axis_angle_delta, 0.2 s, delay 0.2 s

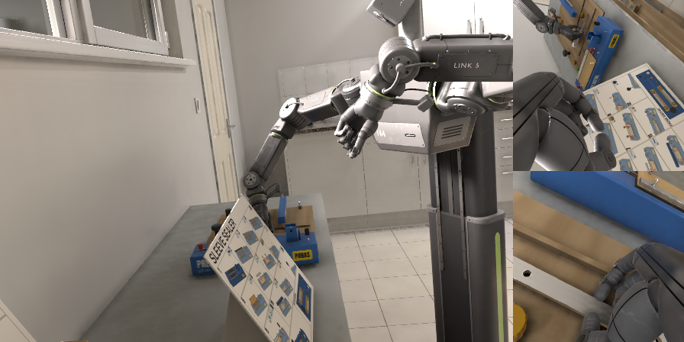R 345 -413 10, -23 13 -96, 61 79 -3, 8, tips 15 23 90, 16 50 92, 5 37 55, -9 35 49, -18 34 45. L 471 268 367, 57 -2 -82, 34 92 21, 0, tips 15 -31 91, 16 -48 92, 6 -37 62, -8 -34 56, -18 -33 50. Base. Camera 1009 1031 535, -40 -90 -18, -90 42 -13

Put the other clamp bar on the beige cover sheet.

right position: 0.3 0.3 6.1; gripper: 0.6; thumb: -0.1 0.0 0.0; index: 0.0 -0.3 -0.1; middle: 0.0 -0.1 0.2; ring: 0.0 0.0 0.1; little: 0.0 0.0 0.1
left position: -0.1 0.0 0.0; rotation: 0.00 -1.00 -0.01 0.1; thumb: 0.0 0.0 0.0; index: 0.0 0.0 0.0; middle: 0.0 0.0 0.0; ring: 0.0 0.0 0.0; little: 0.0 0.0 0.0
base: 0.0 0.0 0.0
